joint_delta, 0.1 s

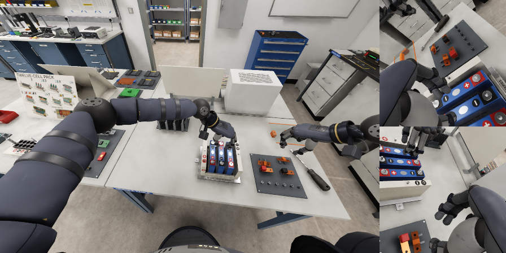R joints 112 105 -113 122 97 -56 -21, 390 -400 243, 0 0 -100, 82 57 0, 27, tips 15 26 124, 24 68 125, 6 68 125, -10 40 66, -21 39 60. L joints 85 3 -103 77 112 -42 -38, 465 -172 173, 0 -6 -100, 17 98 -6, 27, tips 15 -25 124, 24 -68 126, 6 -68 125, -10 -41 61, -22 -40 55. Torso joints 866. Base. Camera 129 -5 676, 67 -4 -74, -5 -100 0

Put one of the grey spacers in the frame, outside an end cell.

R500500500500500500500501t500499500r500500500l500500500 L505501504502502495504499t500500500i500500500m500500500r500502504l501501504 B500500500
